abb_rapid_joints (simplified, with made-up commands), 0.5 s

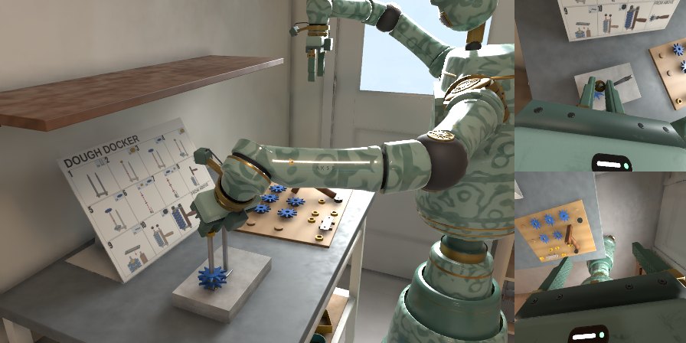R joints 134 23 -107 80 -95 116 -165, 495 -120 361, 0 0 -100, 0 -100 0, 110. L joints 66 79 -56 62 137 -78 145, 519 598 169, 55 -32 -77, -51 -86 -1, 19. Torso joints 340. Base. Camera 179 1216 552, 34 -87 -36, -93 -36 -1
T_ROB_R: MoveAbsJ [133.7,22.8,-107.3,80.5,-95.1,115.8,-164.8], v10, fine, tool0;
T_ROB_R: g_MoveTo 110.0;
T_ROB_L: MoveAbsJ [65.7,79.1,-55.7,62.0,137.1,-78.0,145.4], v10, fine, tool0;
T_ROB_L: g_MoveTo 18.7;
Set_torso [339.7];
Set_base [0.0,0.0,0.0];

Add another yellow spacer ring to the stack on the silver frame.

T_ROB_L: MoveAbsJ [60.9,77.8,-56.2,60.3,138.1,-72.7,139.9], v80, fine, tool0;
T_ROB_L: g_MoveTo 9.0;
